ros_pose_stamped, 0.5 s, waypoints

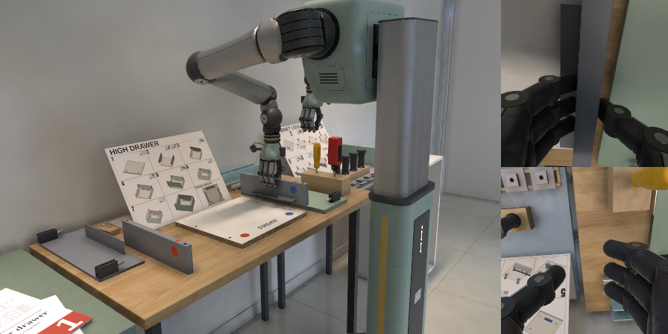R 430 -361 240, 1 0 -100, 0 100 0, 36, tips 0 -27 145, 23 26 146, 0 26 146, -23 26 146. L 359 3 97, 0 0 -100, 2 -100 0, 12, tips 0 17 144, 23 -12 146, 0 -12 146, -23 -12 146. Base. Camera -573 1147 521, 65 -72 -24, -75 -67 -4
right_pose: {position: {x: 0.4297, y: -0.3612, z: 0.2403}, orientation: {x: -0.001, y: 1.000, z: -0.001, w: 0.003}}
right_gripper: {position: 0.0357}
right_thumb: {thumb_x: 0.0000, thumb_y: -0.0275, thumb_z: 0.1449}
right_index: {index_x: 0.0230, index_y: 0.0260, index_z: 0.1463}
right_middle: {middle_x: 0.0000, middle_y: 0.0260, middle_z: 0.1463}
right_ring: {ring_x: -0.0230, ring_y: 0.0260, ring_z: 0.1463}
left_pose: {position: {x: 0.3591, y: 0.0027, z: 0.0972}, orientation: {x: 1.000, y: 0.009, z: -0.001, w: 0.002}}
left_gripper: {position: 0.0118}
left_thumb: {thumb_x: 0.0000, thumb_y: 0.0171, thumb_z: 0.1443}
left_index: {index_x: 0.0230, index_y: -0.0125, index_z: 0.1465}
left_middle: {middle_x: 0.0000, middle_y: -0.0124, middle_z: 0.1464}
left_ring: {ring_x: -0.0230, ring_y: -0.0123, ring_z: 0.1464}
base: {forward: 0.0000, left: 0.0000, turn_left: 0.000}

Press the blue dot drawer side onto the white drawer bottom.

right_pose: {position: {x: 0.4296, y: -0.3615, z: 0.2403}, orientation: {x: -0.001, y: 1.000, z: -0.001, w: 0.003}}
right_gripper: {position: 0.0363}
right_thumb: {thumb_x: 0.0000, thumb_y: -0.0274, thumb_z: 0.1451}
right_index: {index_x: 0.0230, index_y: 0.0255, index_z: 0.1465}
right_middle: {middle_x: 0.0000, middle_y: 0.0255, middle_z: 0.1465}
right_ring: {ring_x: -0.0230, ring_y: 0.0255, ring_z: 0.1465}
left_pose: {position: {x: 0.3552, y: 0.0010, z: 0.0889}, orientation: {x: 1.000, y: 0.009, z: 0.002, w: -0.011}}
left_gripper: {position: 0.0005}
left_thumb: {thumb_x: 0.0000, thumb_y: -0.0097, thumb_z: 0.1303}
left_index: {index_x: 0.0230, index_y: 0.0026, index_z: 0.1398}
left_middle: {middle_x: 0.0000, middle_y: 0.0026, middle_z: 0.1397}
left_ring: {ring_x: -0.0230, ring_y: 0.0027, ring_z: 0.1397}
